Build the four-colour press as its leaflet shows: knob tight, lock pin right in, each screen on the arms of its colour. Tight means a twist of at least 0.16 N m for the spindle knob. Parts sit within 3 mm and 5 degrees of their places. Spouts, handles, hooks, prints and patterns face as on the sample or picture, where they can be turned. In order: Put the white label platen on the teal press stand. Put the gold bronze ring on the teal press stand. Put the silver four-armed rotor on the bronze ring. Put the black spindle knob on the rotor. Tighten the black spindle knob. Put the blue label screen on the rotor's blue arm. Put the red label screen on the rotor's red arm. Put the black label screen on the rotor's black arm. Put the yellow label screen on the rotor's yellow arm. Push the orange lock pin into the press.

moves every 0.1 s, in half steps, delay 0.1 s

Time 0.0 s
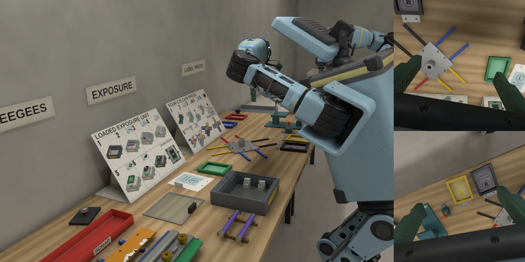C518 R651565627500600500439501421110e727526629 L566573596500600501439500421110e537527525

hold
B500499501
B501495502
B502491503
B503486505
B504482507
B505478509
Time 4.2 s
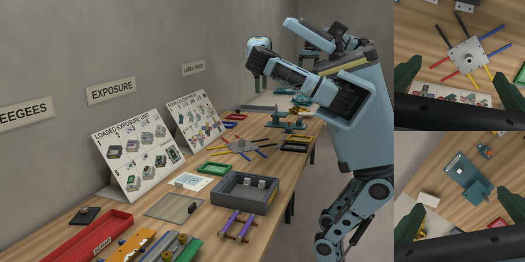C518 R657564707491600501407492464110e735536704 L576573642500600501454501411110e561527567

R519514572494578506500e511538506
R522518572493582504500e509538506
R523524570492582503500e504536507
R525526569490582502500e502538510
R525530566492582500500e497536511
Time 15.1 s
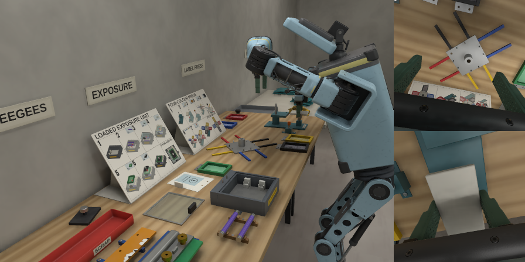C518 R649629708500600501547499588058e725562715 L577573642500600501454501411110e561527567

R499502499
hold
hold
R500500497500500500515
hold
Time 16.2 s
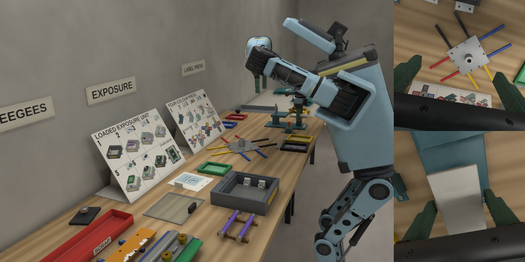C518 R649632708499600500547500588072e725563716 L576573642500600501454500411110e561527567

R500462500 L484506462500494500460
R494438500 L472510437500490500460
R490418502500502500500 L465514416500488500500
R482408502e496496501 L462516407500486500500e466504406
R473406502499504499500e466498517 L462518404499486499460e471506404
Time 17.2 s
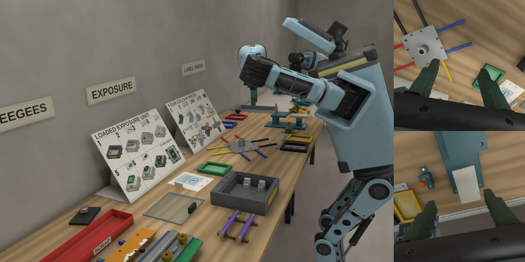C518 R641595709499600500551500586072e715561720 L560580600500600501474501403060e549532527

L462516404500486500500
L462516404499486499500e517524405
R500500500 L461516406497486500500e523524408
L461516406499486501500e527528415
L462518404500486500500e533534415
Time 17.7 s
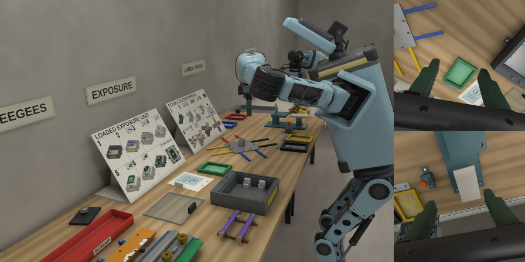C518 R641594709499600500551500586072e714560720 L549585574500600501488500401060e552539500

L462516404500486500500e537534419
L461518406499486499500e539534429
L461516406497486500500e543530433
L461516406499484501500
L462516404500484500500
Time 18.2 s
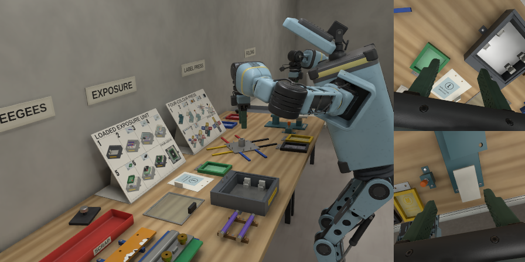C518 R641594709499600500551500586072e714560720 L538589547500600500501500400060e563549478

L462518404500486500500
L461518406499486501500
L461516406499486501500
L461516406499486499500
L461516406500486500500
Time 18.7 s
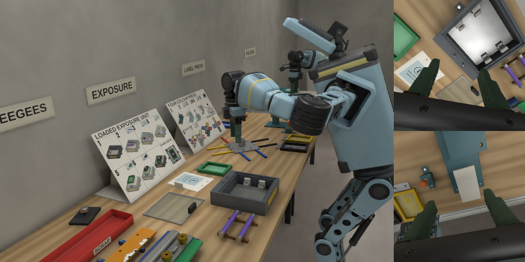C518 R641594709499600500551500586072e714560720 L528594521500600501515501401060e575558464

L461516406499486501500
L462518404499486501500
L462518404499486501500
L461516406499486501500
L461516409500486500500
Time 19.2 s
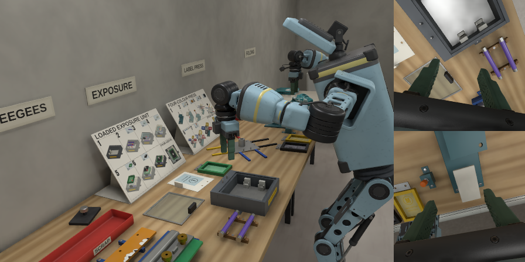C518 R641594709499600500551500586072e714560720 L518599494500600500529500404060e583562459

L464516414500486500500
L472512431499490501500
L481506454499494501500
L490502479499496501500
L496500496
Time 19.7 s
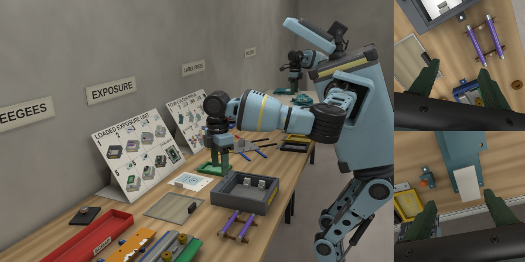C518 R641594709499600500551500586072e714560720 L510602475500600501538500407060e584562458

L499500501
hold
hold
B500502499
B499504498
B498506496
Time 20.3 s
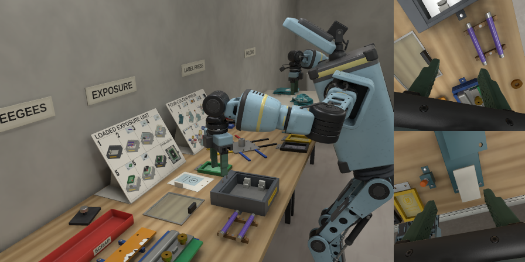C518 R641594709499600500551500586072e714560720 L510602475500600500538500407060e584562458

B498508495
B498511493
B497514491
B496516490
B496518489
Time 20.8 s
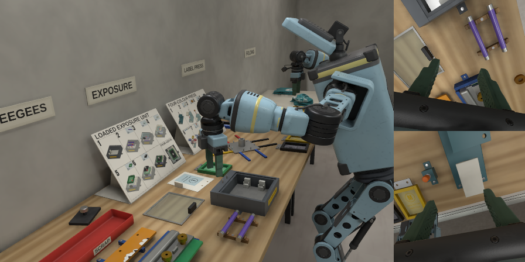C518 R643594703499600500554500584072e716560712 L505602473500600500535500406060e578562454

B496520487
B495522486
B494524485
B494526483
B494528482
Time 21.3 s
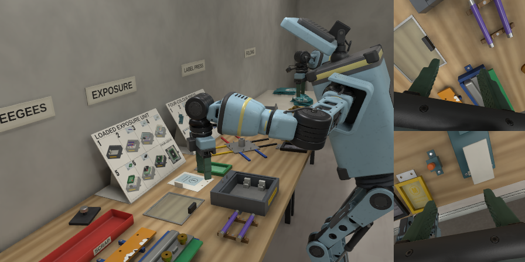C518 R646594693499600500558500582072e719560700 L496602470500600500530500405060e570562448

B494530481
B493532480
B493533479
B493534478
B492535478
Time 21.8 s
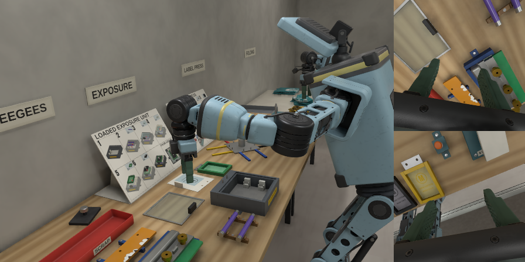C518 R649594677499600500564500577072e723560679 L483602466500600500523500403060e555562439

B492536477
B492538476
B492538476
B492539475
B492539475
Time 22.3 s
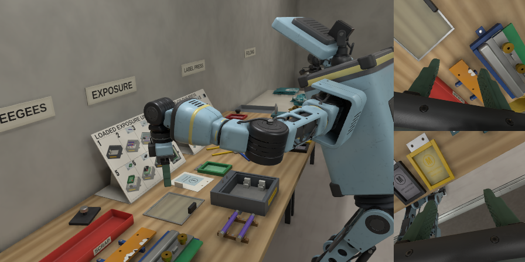C518 R652594658499600500571500571072e725560653 L467602463500600500514500401060e537562430

B492539475
B491540475
B491540475
B492539475
B492539475
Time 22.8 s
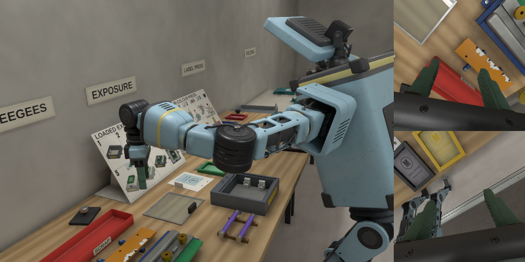C518 R653594637499600500577500564072e725560626 L450602461500600500504500400060e516562422

B492539475
B492538476
B492537477
B492536477
B492535477
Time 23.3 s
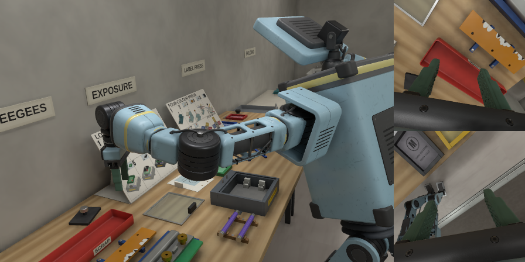C518 R652594618500600500583500556072e723560599 L434602461500600500495500400060e495562416

B493534478
B493532480
B493531481
B494529482
B494527482
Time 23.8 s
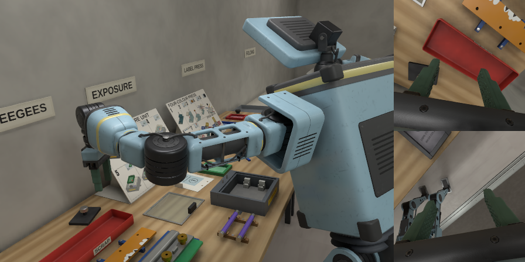C518 R649594601500600501587500549072e719560576 L419602463500600500487500401060e477562412

B494525483
B495524485
B495522487
B496519488
B496517489
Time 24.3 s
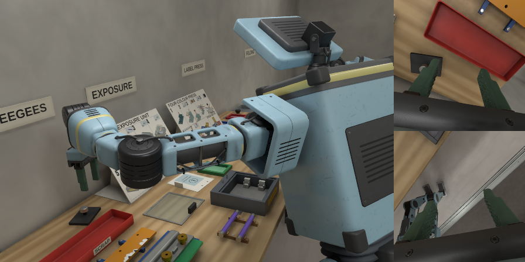C518 R646594588500600501590500544072e714560557 L408602465500600500481500402060e461562410

B497515490
B497513492
B498510494
B498507495
B499505496
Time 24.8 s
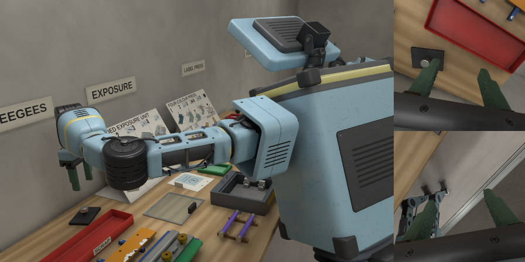C518 R645593582500600501591500541072e711560550 L403602466500600500478500402060e455562410

B499503498
hold
hold
hold
hold
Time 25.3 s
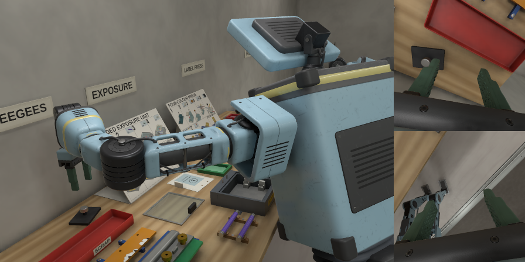C518 R645594581500600501591500541072e711560548 L403602466500600500478500403060e454562410

hold
hold
hold
L501502499
hold
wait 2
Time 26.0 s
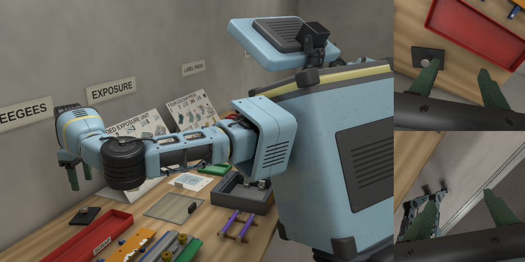C518 R645594581500600500591500541072e711560548 L403603466500600500477500403060e454562409

L500484500
L503466500
L510456501499504499500
L523458503499510499500
L548476508500518500500
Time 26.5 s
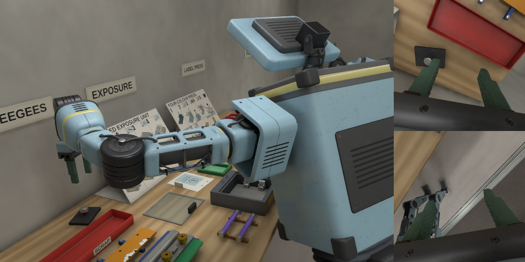C518 R645594581500600501591500541072e711560548 L405595466500600500475500403060e453561410

L572498509500526500500
L588510510500532500500
L595514512500534500500
L599516513500534497500
L599516513500536497500e511512477
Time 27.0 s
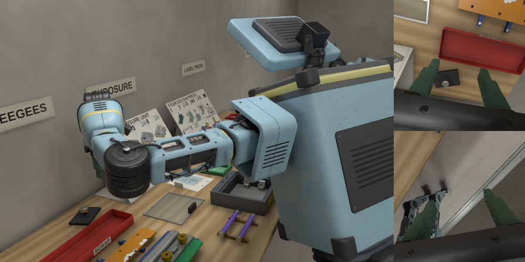C518 R645594581500600500591500541072e711560548 L426595469499600500450499413060e457563403

L596516513500536497500e508512483
L598516514501536499500e506508489
L598514514501536499500e504504493
L599516513500536497500e500502500
L595516512499534499500
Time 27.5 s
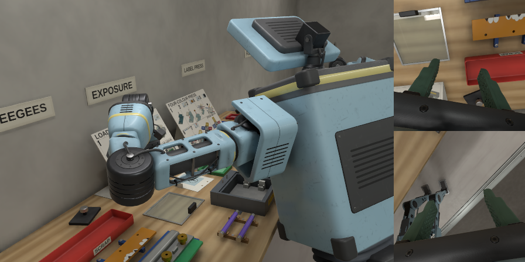C518 R645594581500600501591500541072e711560548 L453599473499600500424500435060e459566399

L589514512500532497500
L569510509500524497500
L547508507501516499500
L524504504500508500500
hold
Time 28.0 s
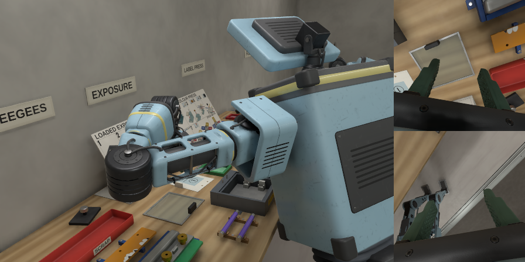C518 R645594581500600500591500541072e711560548 L472602475500600500411500454060e458565401

hold
hold
B499499503
B497497512
B493495525
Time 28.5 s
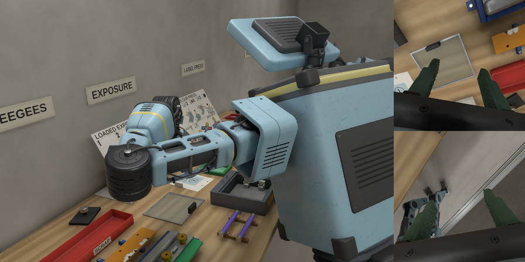C518 R644594582500600500591500541072e711560549 L472603474500600500411500454060e458564401

B489492539
B486489550
B484487559
B482486566
B481485571
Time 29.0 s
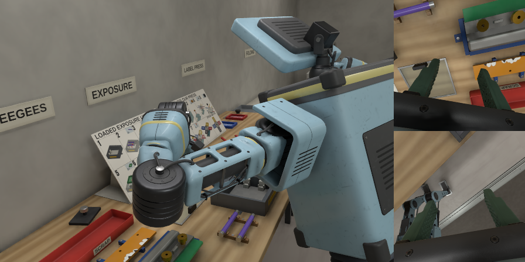C518 R631594586500600500582500557072e703560563 L480602449500600500421500439060e477565378

B481484574
B481483574
L501500501500502500500 B481484570
B482486565
B485488558
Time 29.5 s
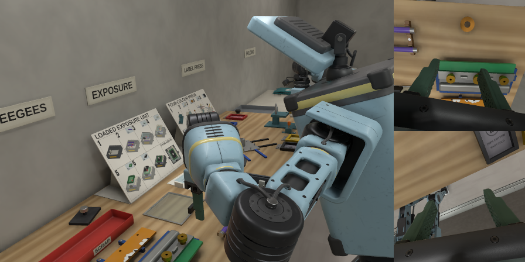C518 R608594587500600500564500577072e684560586 L501602415500600500440500420060e517565345

B488490548
L496500501 B490492536
B493495524
B497498511
hold
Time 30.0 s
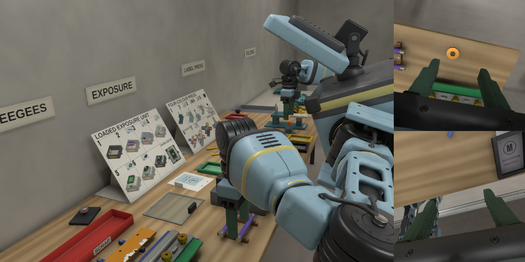C518 R597594586499600500551500586072e669560596 L516602399500600500453500412060e546565331

hold
hold
hold
hold
hold
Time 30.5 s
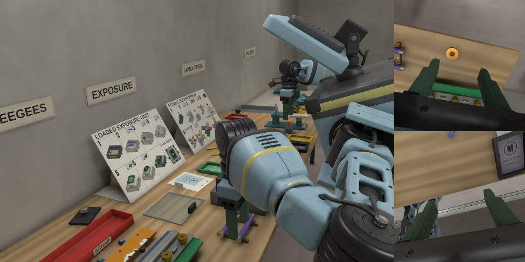C518 R596594586499600500552500586072e669560596 L515602400500600500452500412060e546565331

hold
L501500496
L503502494500498500500
hold
L501500499
hold
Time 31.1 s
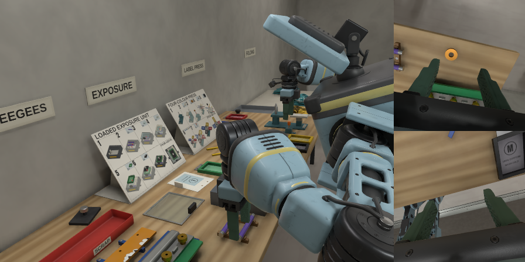C518 R596594586499600500552500586072e669560596 L516603399500600500453500412060e547565331

hold
L492514509
L482530519
L469550531
L462568539
L468584533
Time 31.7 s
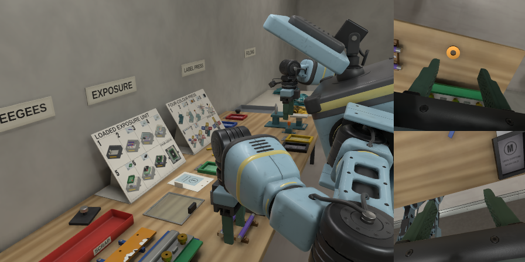C518 R596594586499600500552500586072e669560596 L512609403500600500453500412060e542564333

L480594523
L493598510
L499594501
L500574500
L500548500
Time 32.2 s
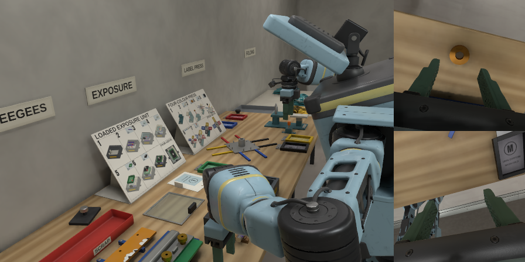C518 R596594586499600500552500586072e669560596 L507634408500600499453500412060e534565338

L500524500
hold
L500500500
hold
L500502500
L500512500
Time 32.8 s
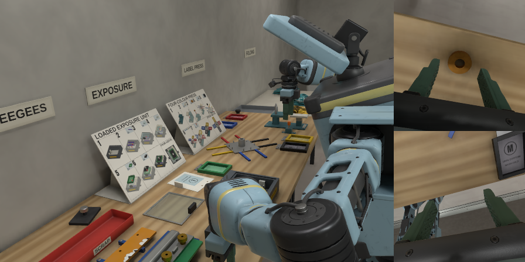C518 R596594586499600500552500586072e669560596 L507641408500600500453500412060e533566338

L499524499
L499528499501500499500
L500526500
L501516499
L500506500
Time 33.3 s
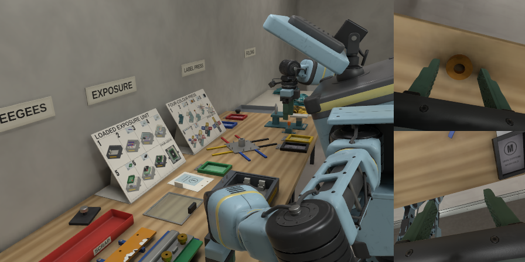C518 R596594586499600500552500586072e669560596 L507646408500600500453500412060e532567339

hold
L500500500500500500470
hold
hold
hold
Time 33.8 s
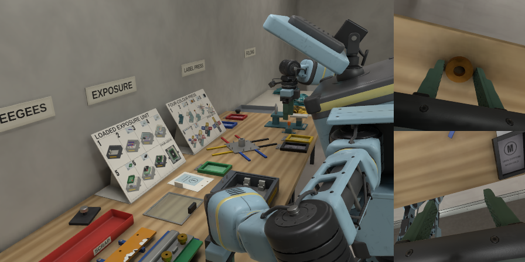C518 R596594586499600500552500586072e669560596 L507647408501600500453501412038e532567339

hold
hold
L500480500500500500490
L500456500
L500428500
L500406500
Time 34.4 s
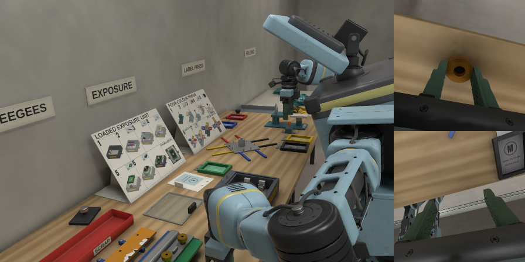C518 R596594586499600500552500586072e669560596 L507643408500600500453501412037e533566338

L501398501
L501406507
L505432530
L511458555
L514476580e429480556
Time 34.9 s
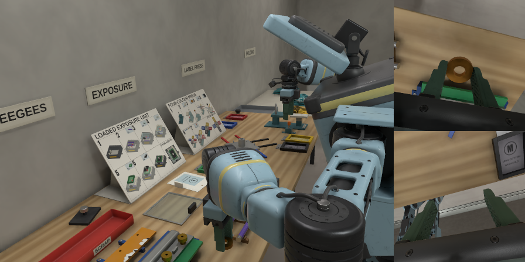C518 R596594585499600500552500586072e669560596 L508618410500600501453501412037e534563338

L518486599e416472577
L520486606
L520488606
L520488606501500501500
L520488606
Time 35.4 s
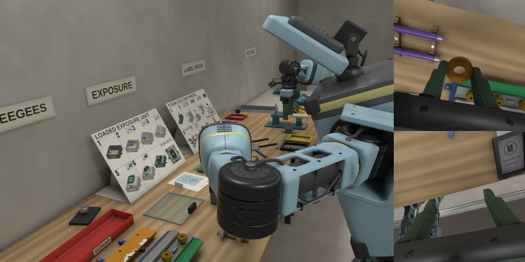C518 R596594586499600500552500586072e669561596 L512613436500600500453500412037e512557359

L520488606e452480612
L520488606e463478615
L520488606e473480613
L521488604e481486611
L521488604e490488610
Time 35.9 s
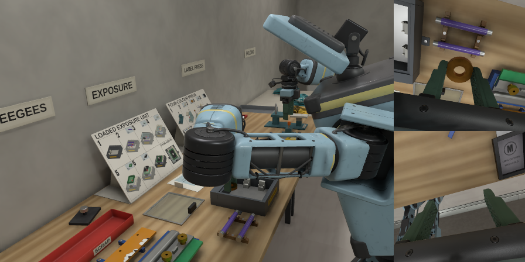C518 R596594586499600500552500586072e669560596 L517610466500600500453500412037e500552391

L520486606500502500500e498490610
L520486606e507490607
L521488604e514492603
L520488603e520494597
L518488599
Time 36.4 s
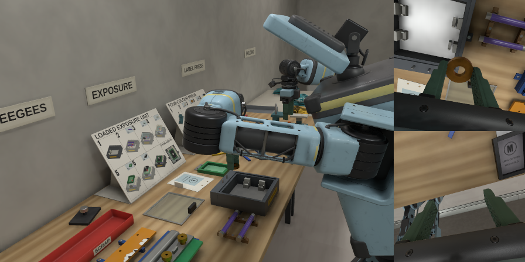C518 R596594586500600500552500586072e669560596 L523607495500600499452500412037e500549422

L514490578
L509494551
L503498523
L500498506
hold
